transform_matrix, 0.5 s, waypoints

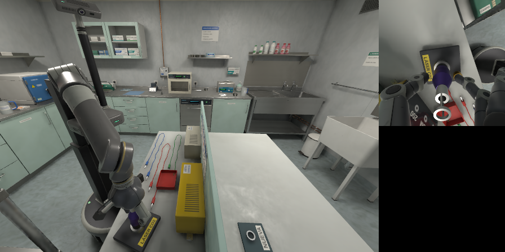R 710 -254 981, 0 1 -100, -100 4 0, 60, tips 0 -43 176, 30 124 158, 0 41 178, -30 124 158. Base. Camera 1028 -416 1506, -42 78 -46, 88 48 1
matrix: -0.041 -0.999 -0.002 0.710 -0.999 0.041 0.006 -0.254 -0.006 0.002 -1.000 0.981; gripper: 0.060; thumb: 0.000 -0.043 0.176; index: 0.030 0.124 0.158; middle: 0.000 0.041 0.178; ring: -0.030 0.124 0.158
base: 0.000 0.000 0.000

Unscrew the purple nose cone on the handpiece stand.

matrix: -0.128 -0.992 0.002 0.710 -0.992 0.128 -0.005 -0.254 0.004 -0.002 -1.000 0.976; gripper: 0.061; index: 0.030 0.125 0.157; ring: -0.030 0.125 0.156
